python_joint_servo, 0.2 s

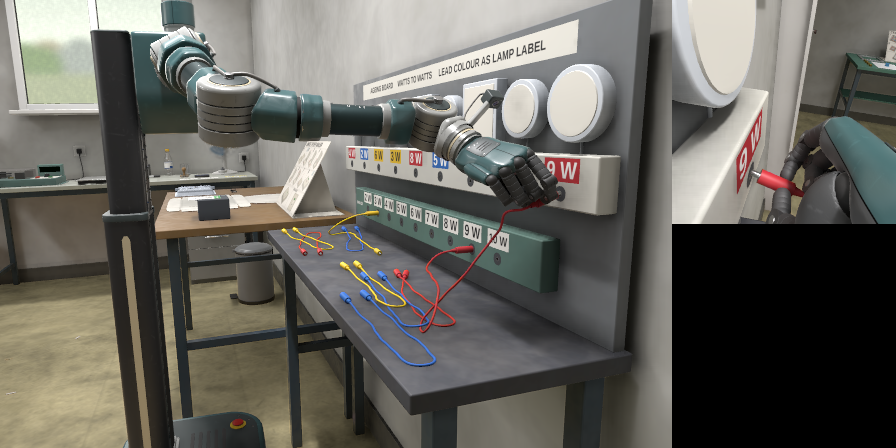R joints 28 66 -28 75 10 -64 117, 567 -668 978, 53 -27 -81, -10 -96 25, 0, tips 18 35 106, 19 56 107, 7 45 62, -10 43 55, -22 41 50. Torso joints 751. Base. Camera 125 -1269 1085, 22 96 -18, 97 -23 -3
arm.servo_j([0.481, 1.159, -0.485, 1.302, 0.180, -1.110, 2.034])
arm.gripper.move(0.000)
arm.move_thumb(0.018, 0.035, 0.106)
arm.move_index(0.019, 0.056, 0.107)
arm.move_middle(0.007, 0.045, 0.062)
arm.move_ring(-0.010, 0.043, 0.055)
arm.move_little(-0.022, 0.041, 0.050)
torso.move(0.751)
base.move(0.000, 0.000, 0.000)

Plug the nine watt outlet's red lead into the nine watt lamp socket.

arm.servo_j([0.488, 1.163, -0.480, 1.309, 0.186, -1.119, 2.026])
arm.move_thumb(0.024, 0.057, 0.092)
arm.move_index(0.022, 0.039, 0.097)
arm.move_ring(-0.010, 0.042, 0.055)
arm.move_little(-0.021, 0.041, 0.051)
